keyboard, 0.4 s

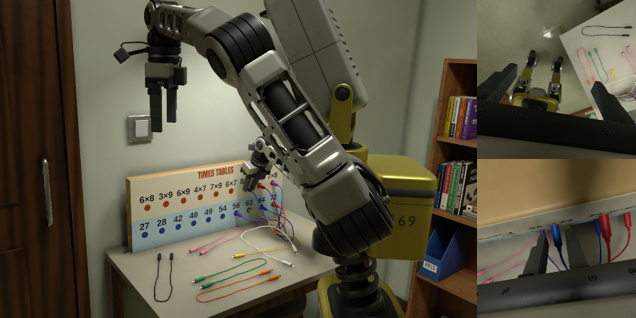R 56 503 1520, -25 90 34, 81 0 59, 26. L -151 145 864, 0 100 0, 9 0 100, 110. Base. Camera 668, 1 25 97, 100 -3 0

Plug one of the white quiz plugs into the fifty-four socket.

R> d19 r18 s26 q20
